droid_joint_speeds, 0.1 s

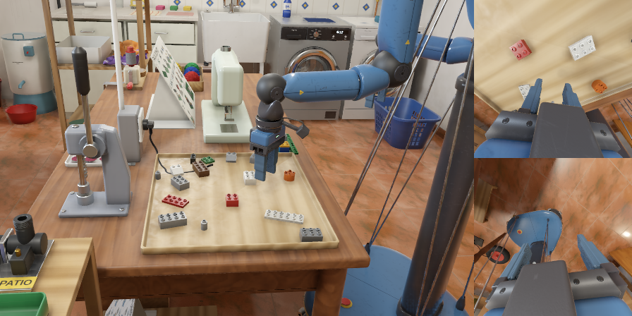R joints 2 -29 121 0 -91 -2, 252 -222 882, 0 0 -100, 0 -100 0, 94. L joints 56 -10 99 1 -89 -49, 245 454 842, 1 -1 -100, 12 -99 1, 43. Torso joints 805. Base. Camera -331 1268 1353, 58 -69 -43, -76 -65 4

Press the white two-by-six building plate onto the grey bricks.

[-0.01, -0.01, 0.01, 0.00, 0.01, 0.01, 0.00, 0.90, 0.01, -0.02, 0.00, 0.01, -0.08, 0.54, 0.000, 0.000, 0.000, 0.00]
